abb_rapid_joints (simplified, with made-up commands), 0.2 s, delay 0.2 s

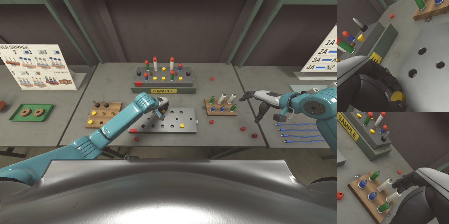R joints -17 54 18 131 53 -71 12, 360 -368 202, 0 0 -100, 98 20 0, 96, tips 15 -12 123, 23 106 124, 6 106 125. L joints 25 15 -48 95 16 -65 19, 442 30 53, -2 0 -100, -86 51 1, 16, tips 16 -30 124, 24 -60 125, 6 -61 125. Torso joints 446. Base. Head 0 60. Camera 97 0 636, 50 0 -87, 0 -100 0
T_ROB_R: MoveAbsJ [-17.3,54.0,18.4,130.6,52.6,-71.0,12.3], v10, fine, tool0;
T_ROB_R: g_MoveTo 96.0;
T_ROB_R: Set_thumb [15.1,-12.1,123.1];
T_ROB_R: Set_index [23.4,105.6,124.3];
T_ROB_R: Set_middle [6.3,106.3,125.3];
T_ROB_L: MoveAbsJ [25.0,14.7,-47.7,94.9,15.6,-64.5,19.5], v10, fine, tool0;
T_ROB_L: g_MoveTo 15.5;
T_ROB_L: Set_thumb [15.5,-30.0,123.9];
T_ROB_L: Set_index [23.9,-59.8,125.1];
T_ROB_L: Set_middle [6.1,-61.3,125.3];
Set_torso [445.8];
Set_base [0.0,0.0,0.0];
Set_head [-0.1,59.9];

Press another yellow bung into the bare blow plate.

T_ROB_R: Set_thumb [15.0,-12.0,123.1];
T_ROB_R: Set_index [22.7,105.6,124.3];
T_ROB_R: Set_middle [6.2,106.3,125.3];
T_ROB_L: MoveAbsJ [25.2,14.7,-47.6,95.5,15.9,-65.4,19.4], v20, fine, tool0;
T_ROB_L: g_MoveTo 21.4;
T_ROB_L: Set_thumb [15.9,-26.2,124.3];
T_ROB_L: Set_index [24.4,-62.5,125.6];
T_ROB_L: Set_middle [6.2,-63.6,125.5];
